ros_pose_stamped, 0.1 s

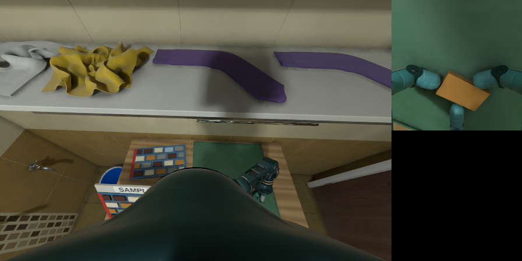R 230 -357 9, 0 -1 -100, 100 3 0, 45, tips 0 -31 136, 27 16 137, -26 15 136. Base. Head 0 57. Camera 100 0 861, 54 0 -84, 0 -100 0
pose: {position: {x: 0.2298, y: -0.3572, z: 0.0094}, orientation: {x: 0.697, y: 0.717, z: -0.002, w: 0.001}}
gripper: {position: 0.0449}
thumb: {thumb_x: 0.0000, thumb_y: -0.0306, thumb_z: 0.1363}
index: {index_x: 0.0270, index_y: 0.0156, index_z: 0.1367}
middle: {middle_x: -0.0265, middle_y: 0.0153, middle_z: 0.1363}
base: {forward: 0.0000, left: 0.0000, turn_left: 0.000}
head: {pan: 0.001, tilt: 1.000}

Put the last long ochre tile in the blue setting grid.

pose: {position: {x: 0.2297, y: -0.3570, z: 0.0095}, orientation: {x: 0.697, y: 0.718, z: -0.002, w: 0.001}}
gripper: {position: 0.0362}
thumb: {thumb_x: 0.0000, thumb_y: -0.0261, thumb_z: 0.1363}
index: {index_x: 0.0219, index_y: 0.0125, index_z: 0.1367}
middle: {middle_x: -0.0231, middle_y: 0.0137, middle_z: 0.1364}
head: {pan: 0.004, tilt: 1.000}
